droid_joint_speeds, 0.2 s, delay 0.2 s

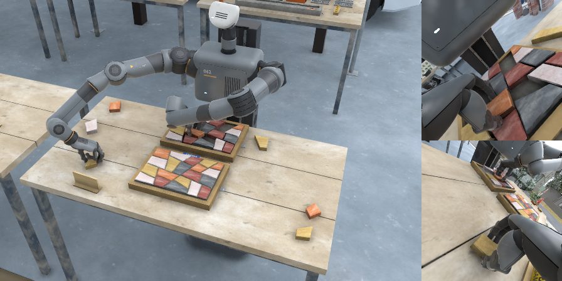R joints 68 70 -107 40 -30 95 34, 520 -466 -4, 1 0 -100, -45 89 0, 37, tips 17 19 123, 26 72 124, 6 72 124, -13 40 64. L joints 99 14 -101 97 -45 69 71, 207 -111 28, 0 1 -100, 98 -19 0, 36, tips 17 -18 124, 26 -71 124, 6 -70 125, -14 -43 57. Torso joints 609. Base. Camera 1603 502 1190, -73 -27 -63, -35 94 0

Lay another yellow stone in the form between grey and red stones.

[0.19, 0.38, 0.05, 0.72, -0.18, -0.17, 0.21, 0.77, 0.000, 0.000, 0.000, 0.000, 0.000, 0.000, 0.000, 0.000, 0.000, 0.000, 0.000, -0.010, 0.01, 0.01, 0.00, 0.02, -0.01, -0.01, 0.01, 0.76, -0.002, 0.061, 0.011, 0.004, -0.023, 0.007, 0.000, -0.040, 0.013, 0.000, 0.000, 0.000, 0.000, 0.000, 0.000, 0.00]
